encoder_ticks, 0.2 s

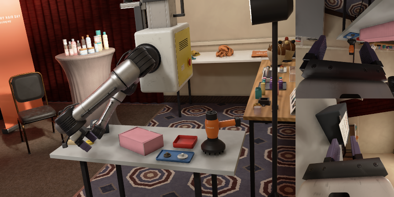R joints 56 5 -126 43 23 -96 -127, 585 -257 87, 46 -87 -16, 7 -15 99, 30. L joints 53 29 -82 80 -82 92 57, 411 126 151, -65 -19 -74, 20 -98 8, 87. Torso joints 529. Base. Camera -485 1476 830, 36 -89 -28, -93 -35 -11
2689,2109,616,2538,2305,959,603,30,2646,2377,1117,2956,1120,3093,2700,87,529,0,0,2048

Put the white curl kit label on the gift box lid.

2680,2112,626,2512,2293,976,593,30,2646,2378,1117,2957,1120,3093,2700,87,529,0,0,2048
